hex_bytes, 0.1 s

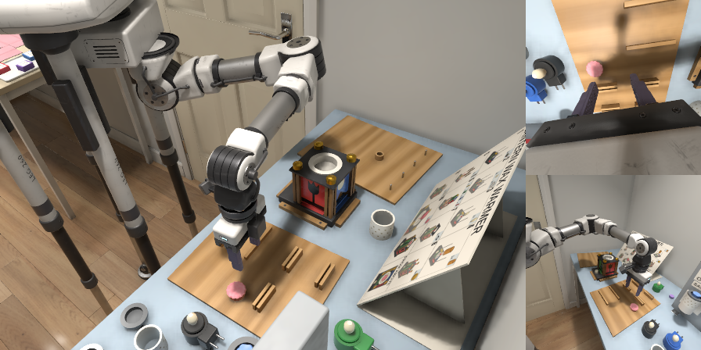R -87 649 500, 0 100 1, 48 -1 88, 58. Base. Camera 754, -6 66 75, 100 8 0

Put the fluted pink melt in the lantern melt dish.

80F78A87180080080079B800800800
